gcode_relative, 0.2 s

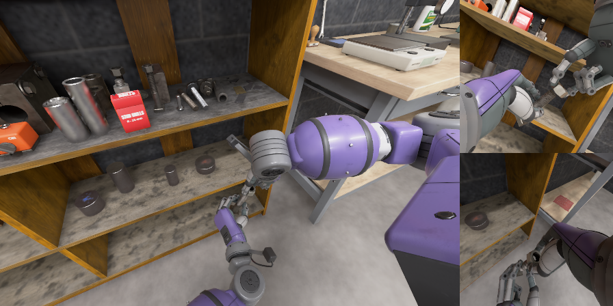R 449 -292 645, 19 31 -93, 21 -94 -28, 15, tips 17 26 124, 16 68 125, 6 45 63, -10 43 56. L 460 -266 585, 48 -81 -33, -86 -37 -35, 13, tips 15 -32 124, 23 -59 125, 6 -60 125, -10 -43 56. Head -36 42. Camera 215 -49 1083, 60 -44 -67, -59 -81 0

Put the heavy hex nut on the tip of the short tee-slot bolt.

T1 G91 G1 X0.1 Y0.6 Z-2.0 A0.0 B0.0 C0.0 S0.5
T2 G91 G1 X0.0 Y0.0 Z0.0 A0.0 B0.0 C0.0 S0.0
